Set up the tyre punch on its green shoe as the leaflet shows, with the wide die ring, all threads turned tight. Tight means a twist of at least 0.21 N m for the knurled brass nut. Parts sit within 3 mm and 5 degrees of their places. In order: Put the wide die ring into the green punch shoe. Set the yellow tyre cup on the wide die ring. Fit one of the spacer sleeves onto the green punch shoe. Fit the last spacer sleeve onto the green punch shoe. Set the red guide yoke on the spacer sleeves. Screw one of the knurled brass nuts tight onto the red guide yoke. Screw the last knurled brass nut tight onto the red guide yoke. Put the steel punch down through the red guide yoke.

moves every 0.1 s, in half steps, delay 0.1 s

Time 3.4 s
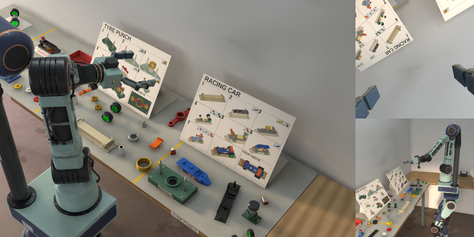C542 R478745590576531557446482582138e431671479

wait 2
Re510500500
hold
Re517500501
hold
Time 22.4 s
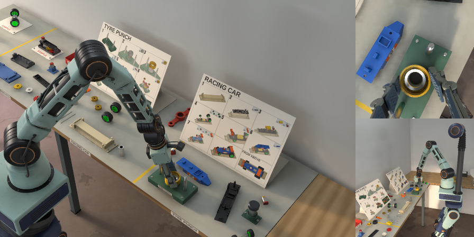C542 R505839547529596500501500400057e447694529

hold
hold
hold
R500490500
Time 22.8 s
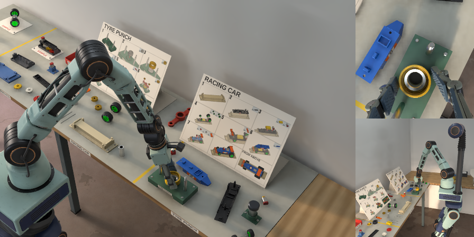C542 R504839547529596500501500400069e447695529

R500472500
R500452503502498501500
R500438513502496501500
R492432527502486501491
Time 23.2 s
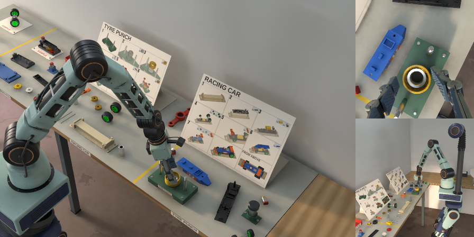C542 R505832548529596501502501400069e445691524

R475430541502474501500
R457440545502468501484
R445458544500464500500
R438474543497462500492
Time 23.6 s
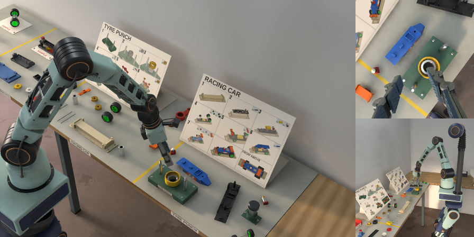C542 R498818557528596508521501402053e436684516

R434486542499464502500
R431494542499464502491
R431500540500464500500
R429508541502462501497e491496495
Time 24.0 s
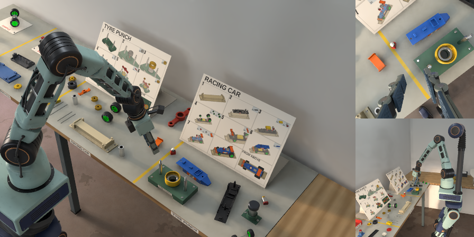C542 R483815566525596513548500412038e429680515

R428516540500462503500
R429526541499464502500
R427534544500464500500
R427542544502464501500
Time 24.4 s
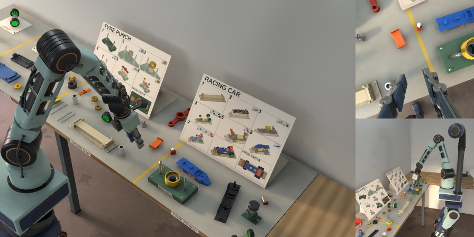C542 R467819575520596520570500429036e427679517

R434548542503466500500e506512563
R442548538501472498500e495514578
R458538528500482500500e478510580
R473526515499488502500e464506576
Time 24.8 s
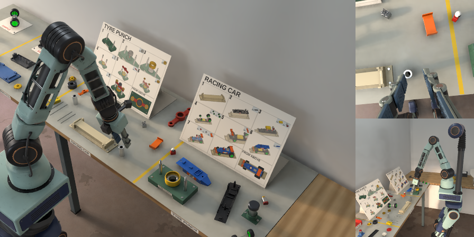C542 R454829584516596525585500447036e427682531

R487514507e468504554
R496504505500498500500e484502523
Re496500505
hold
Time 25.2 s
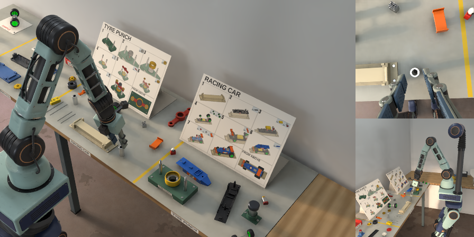C542 R452831585514596525587500450036e421682542

R500502500e487500513
R500510503e481506534
R501522506e483516550
R507534508e489526563
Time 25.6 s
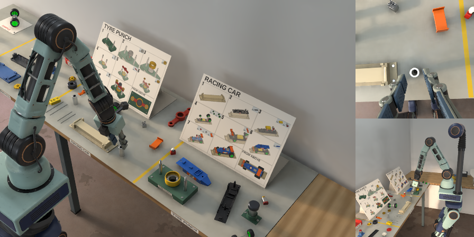C542 R452833585514596525587500450036e419683546

R507542511e494534566
R507536511501500498500e497532556
R507526508501500498477e496524538
R503514502
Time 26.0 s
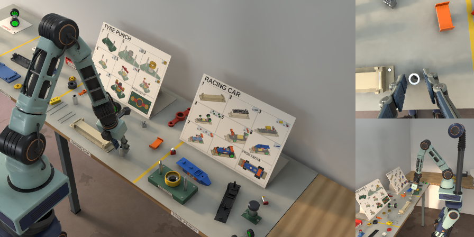C542 R453841587514596526587500451036e418689559

R500506500
R499502502
hold
hold
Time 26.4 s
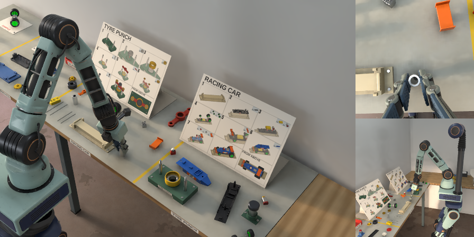C542 R453842588515596526587500450020e417691562

R500484500500500500493
R500470500
R502468497500504500500
R508474493500508500500
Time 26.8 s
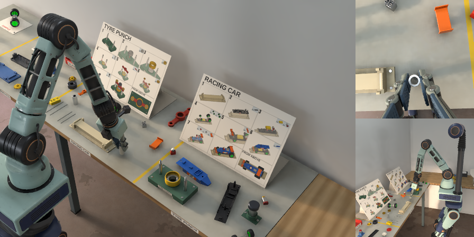C542 R453838588515595526587500450019e417689557

R509476492499510502500e516482457
R509478492499510502500e520484452
R509480492502510501500e534488440
R512478491500510500500e545490423
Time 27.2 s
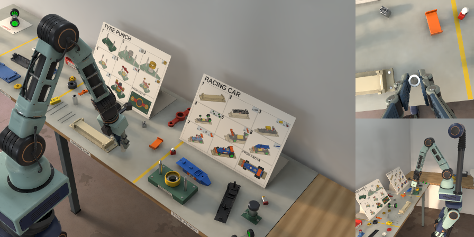C542 R455833586517596524583500444019e420684548

R526466483500516500500e541488412
R537456473500522500500e523486416
R543454465502524501500e507484427
R552454457500528500500e496486434
